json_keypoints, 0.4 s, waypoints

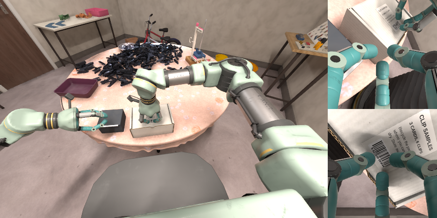R 457 4 111, 11 0 -99, 51 -86 5, 21, tips 0 -19 147, 16 9 146, -16 9 146. L 454 209 164, 28 -88 -39, -28 -47 84, 15, tips 0 16 146, 14 -8 147, -14 -8 147. Base. Head -8 48. Camera 103 -9 578, 66 -9 -75, -14 -99 0
{"right": {"points": [444.6, 4.1, 230.6, 446.6, 22.1, 110.2, 468.0, -13.4, 112.4], "thumb": [0.0, -19.1, 146.8], "index": [15.8, 9.3, 146.3], "middle": [-16.2, 9.3, 146.4]}, "left": {"points": [420.5, 314.0, 211.6, 448.8, 200.6, 179.2, 458.6, 217.1, 149.4], "thumb": [0.0, 15.8, 146.4], "index": [13.7, -7.7, 146.7], "middle": [-13.6, -7.7, 146.9]}, "base": [0.0, 0.0, 0.000], "head": [-0.139, 0.839]}

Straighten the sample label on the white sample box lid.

{"right": {"points": [454.1, -51.2, 290.2, 443.8, -12.4, 168.6, 490.0, -89.2, 173.3], "thumb": [0.0, -42.6, 146.8], "index": [37.7, 21.7, 146.3], "middle": [-37.0, 21.8, 146.4]}, "left": {"points": [420.4, 314.0, 211.6, 441.3, 188.0, 202.0, 466.0, 229.7, 126.6], "thumb": [0.0, 43.4, 146.5], "index": [37.1, -21.1, 146.7], "middle": [-37.2, -21.2, 146.8]}, "base": [0.0, 0.2, 0.000]}
